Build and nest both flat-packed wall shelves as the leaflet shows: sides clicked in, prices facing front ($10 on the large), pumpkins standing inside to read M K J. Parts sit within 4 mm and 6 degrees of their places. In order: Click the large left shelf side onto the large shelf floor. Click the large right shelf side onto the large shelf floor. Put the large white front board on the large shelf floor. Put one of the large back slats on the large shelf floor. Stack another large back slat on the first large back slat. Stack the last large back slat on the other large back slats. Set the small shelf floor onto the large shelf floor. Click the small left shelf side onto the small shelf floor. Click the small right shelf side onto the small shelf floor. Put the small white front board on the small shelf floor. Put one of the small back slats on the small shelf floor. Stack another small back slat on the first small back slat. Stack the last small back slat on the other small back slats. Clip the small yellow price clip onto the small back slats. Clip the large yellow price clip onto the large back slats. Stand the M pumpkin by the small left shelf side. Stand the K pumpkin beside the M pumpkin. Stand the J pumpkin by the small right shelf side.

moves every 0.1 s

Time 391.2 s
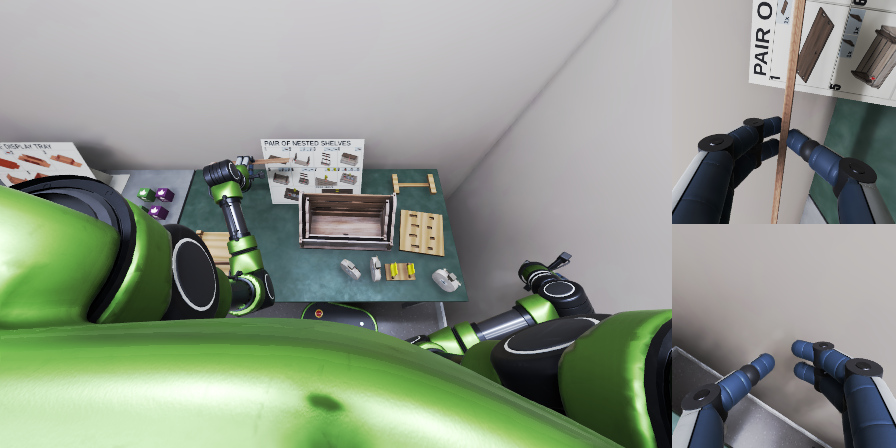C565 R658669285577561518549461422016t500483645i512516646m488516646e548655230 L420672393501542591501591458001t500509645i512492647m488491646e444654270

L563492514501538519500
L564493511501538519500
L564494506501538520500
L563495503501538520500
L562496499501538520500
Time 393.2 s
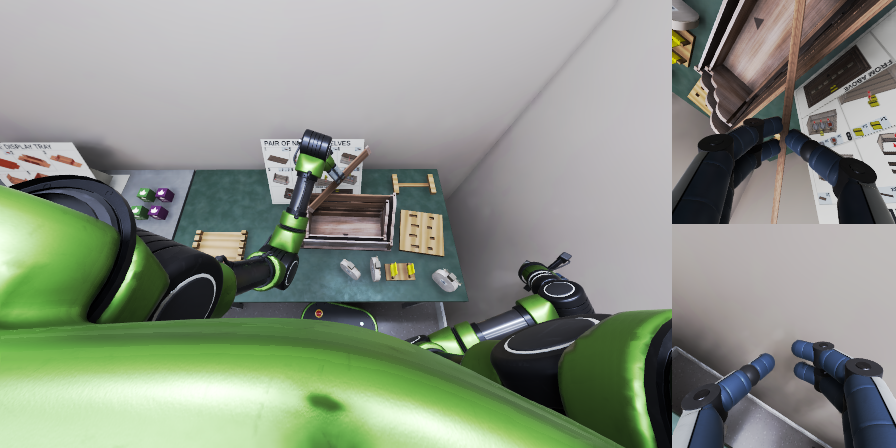C565 R658669285577561518549461422016t500483645i512516646m488516646e548655229 L502671375541591501447523582001t500509645i512492647m488491646e459650286

L525495479504537522500
L523494480504537522500
L521494481504536522500
L519498483503534521500
L515515486503527517500
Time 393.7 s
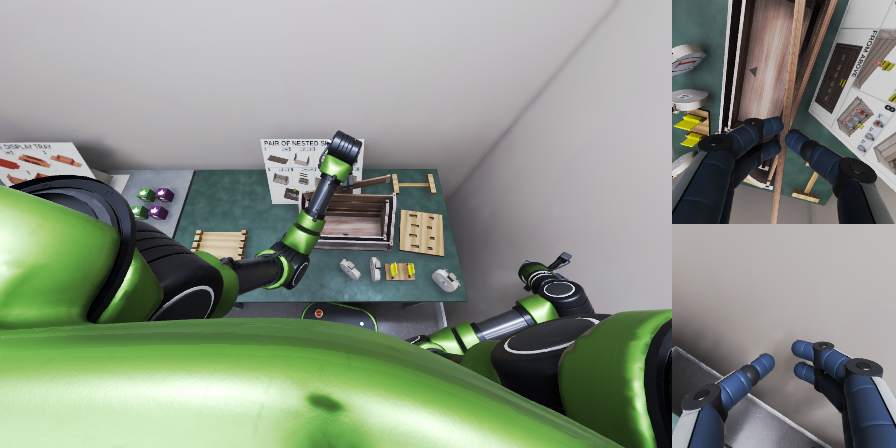C565 R658669285577561518549461422016t500483645i512516646m488516646e547655229 L510670368509599493489508599001t500509645i512492647m488491646e466649287

L510533490502519512500
L504543493501511507500
L501541497
L499528498
hold
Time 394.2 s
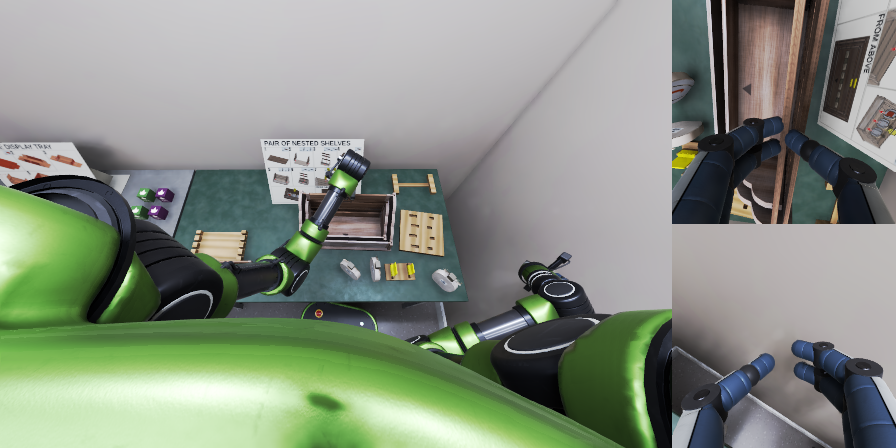C565 R658669285577561518549461422016t500483645i512516646m488516646e547655229 L512685366499600493501507600001t500509645i512492647m488491646e466650283

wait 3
Lt500483492i500519491m500517492
hold
hold
L498499500
hold
hold
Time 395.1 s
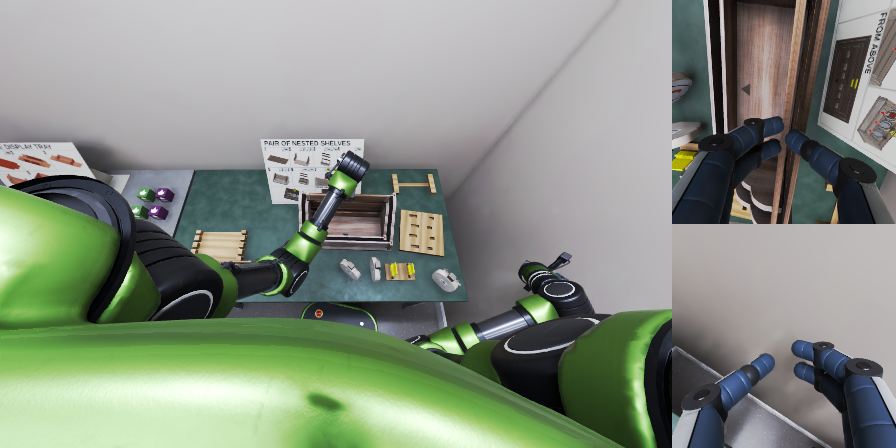C565 R658669285577561518549461422016t500483645i512516646m488516646e547655230 L512685366500600494501506600001t500510645i512492647m488491646e465650282

hold
L499499499499499500500
L499500499497499500500
L499501499497500500500
L499501499498501500500
L499501499499502500500
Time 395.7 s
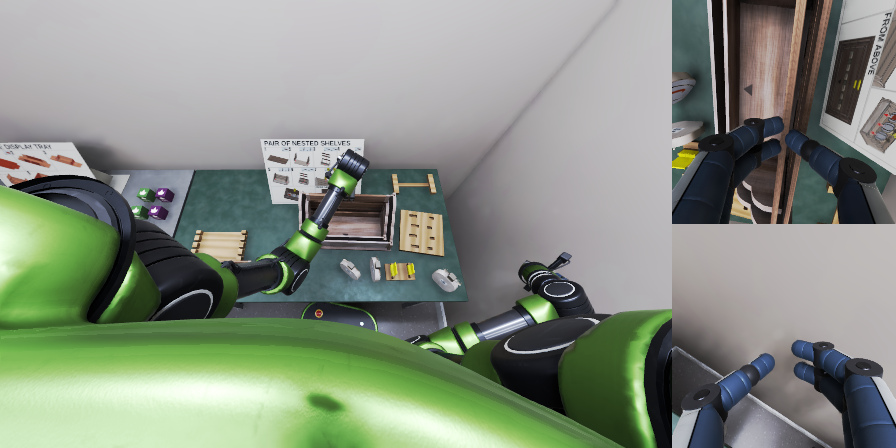C565 R658669285577561518549461422016t500483645i512516646m488516646e547655229 L512685366500600491501509600001t500510645i512492647m488491646e466650284

hold
hold
hold
L499502499
L499505499
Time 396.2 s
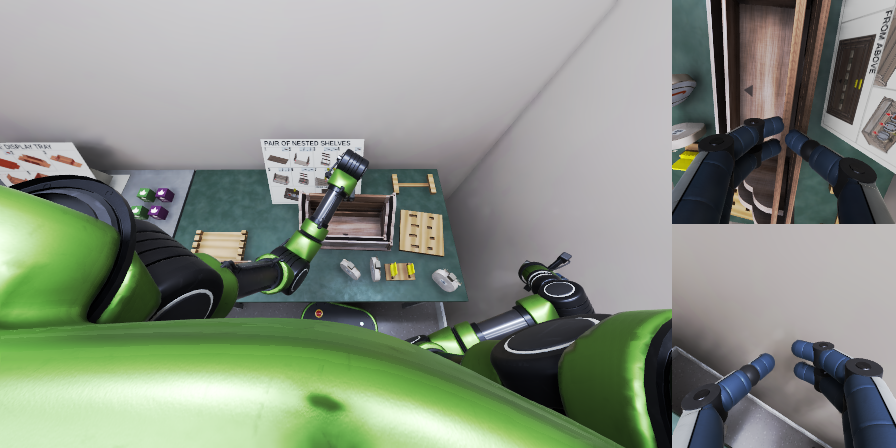C565 R658669285577561518549461422016t500483645i512516646m488516646e547655230 L512686366500600490502510600001t500510645i512492647m488491646e466650284

L499508499
L500508499
L500506499
hold
hold
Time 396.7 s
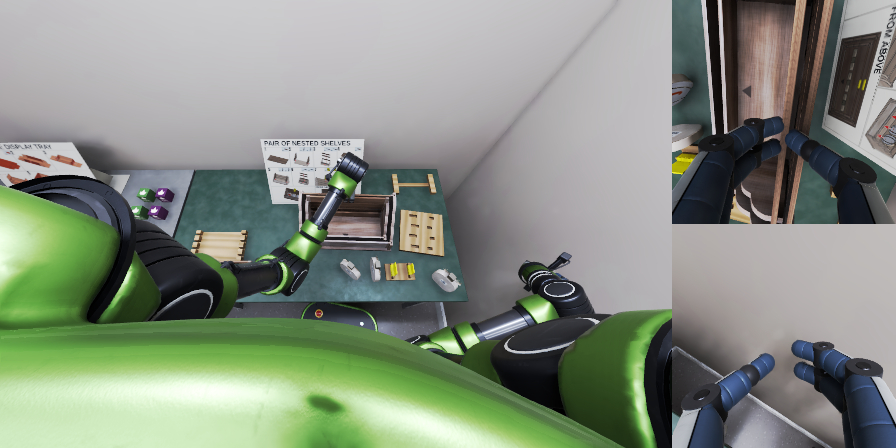C565 R658669285577561518549461422016t500483645i512516646m488516646e547655229 L512689366500600490502510600001t500510645i512492647m488491646e466650283

hold
hold
L499500494506501500500
L499500490510501499500
L499500490510501499500
hold
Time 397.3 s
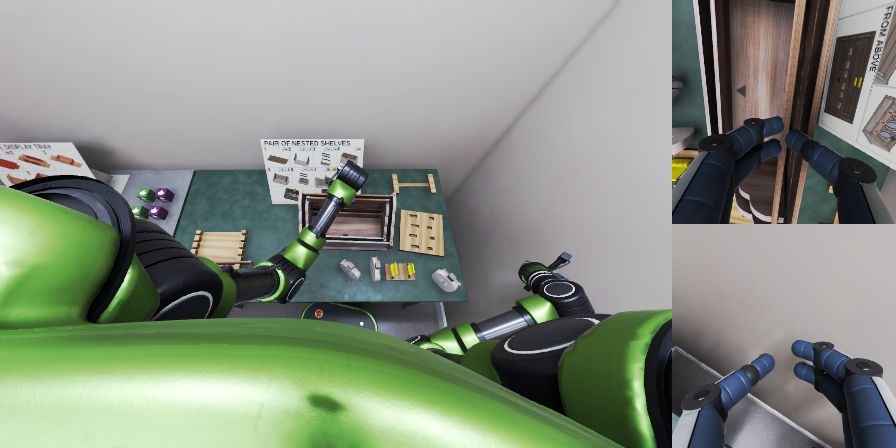C565 R658669285577561518549461422016t500483645i512516646m488516646e547655229 L512689364500600499503501600001t500510645i512492647m488491646e463652278

L499501498
L499503502
hold
hold
L499500500
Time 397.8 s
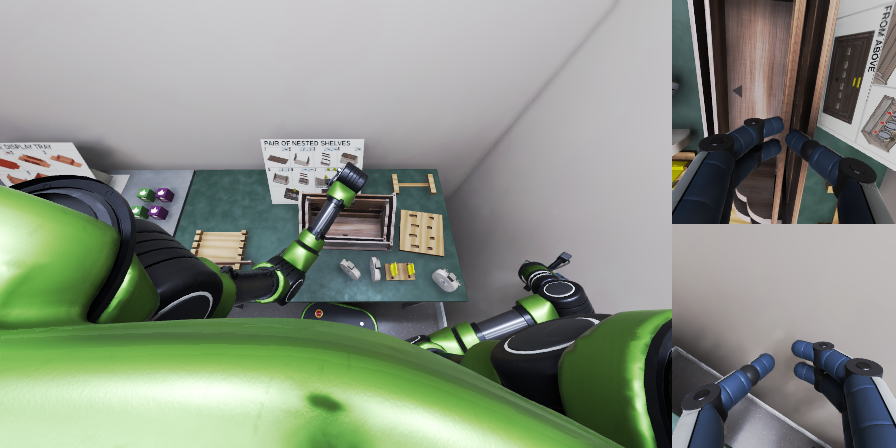C565 R658669285577561518549461422016t500483645i512516646m488516646e547655229 L512690365500600500503500600001t500510645i512492647m488491646e463652277

hold
hold
L499500499505500500500t500491496i500510496m500509496
L499500498509500500500t500499500i500501500m500501500
L499500497514500500500t500499500i500499500m500499500
L499500496517500499500t500499500i500501500m500501500
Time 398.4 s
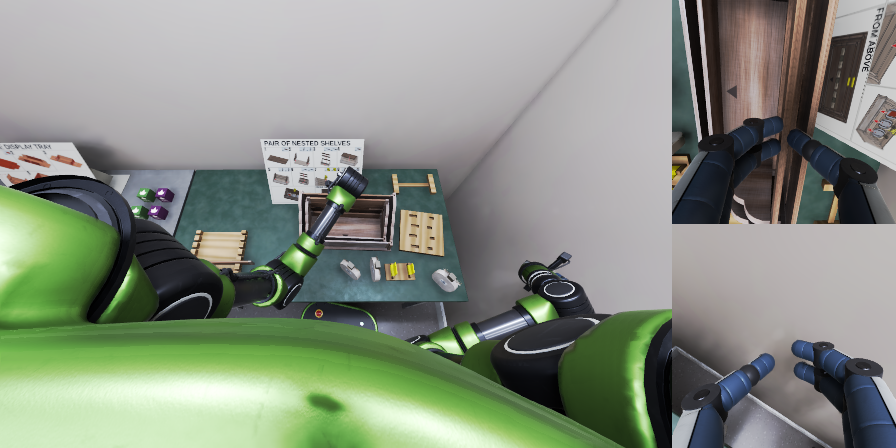C565 R658669285577561518549461422016t500483645i512516646m488516646e547655229 L512690364500600508503492600004t500512646i512491647m488490646e461653274

L499499496519500499500t500498499i500501499m500501499
L499499496520500499500
L499499497520500499500i500502499
L499500497520500499500m500502500
L499500497520500499500t500497499
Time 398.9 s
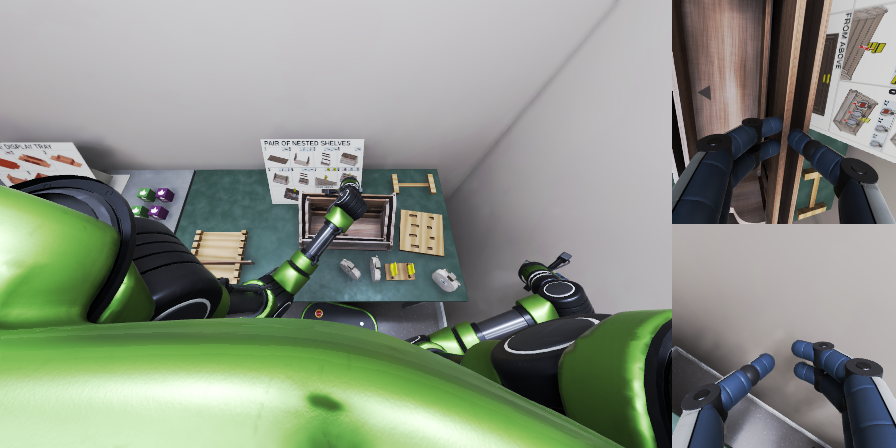C565 R658669285577561518549461422016t500483645i512516646m488516646e548655230 L512690364501594534503466594005t500512646i512490647m488490646e455655264

L499500496520501500500t500496498i500503499
L499500496520501500500m500503499
L499500496520500500500t500499500i500503499
L499500497519500499500m500503499
L500500497519500499500t500501501i500503500
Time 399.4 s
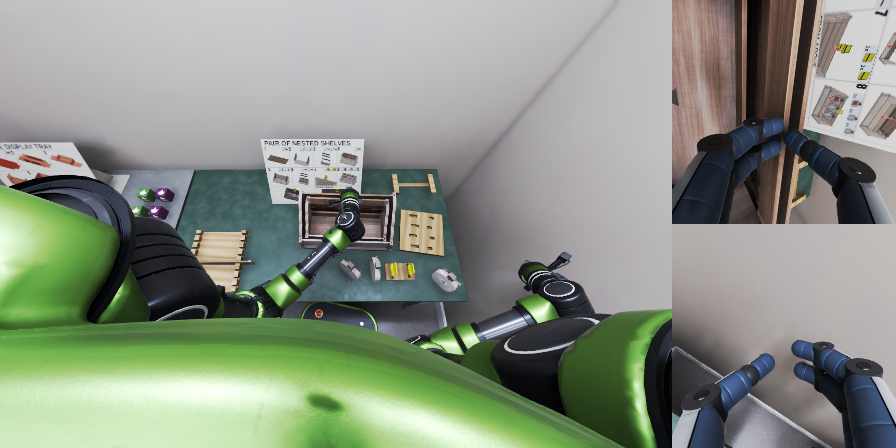C565 R658669285577561518549461422016t500483645i512516646m488516646e548655230 L512690364501582558503442582001t500509645i512491647m488491646e448656257

L499500497519500499500i500503499
L499501497520500499500m500502499
L499501497519501499500
L500501497516501499500
L500500498511501500500m500499500
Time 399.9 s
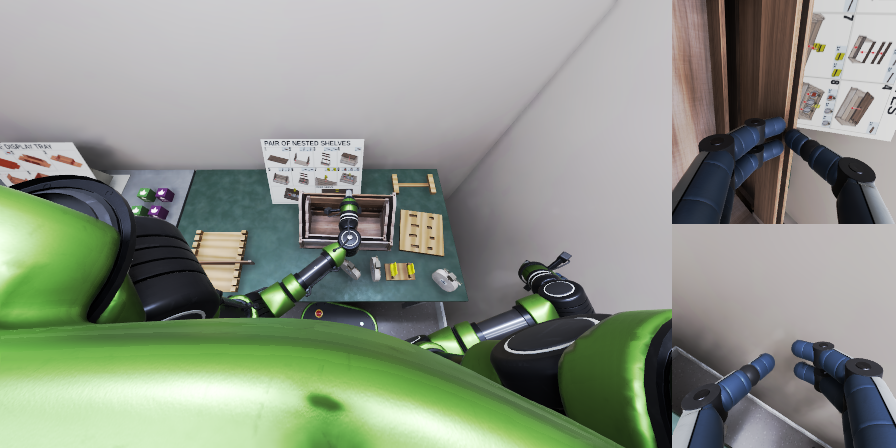C565 R658669285577561518549461422016t500483645i512516646m488516646e548655230 L512690363503564577502423564000t500509645i512493646m488493646e445655254

L500500499506500500500
Li500501500
hold
L499502499
L499505499
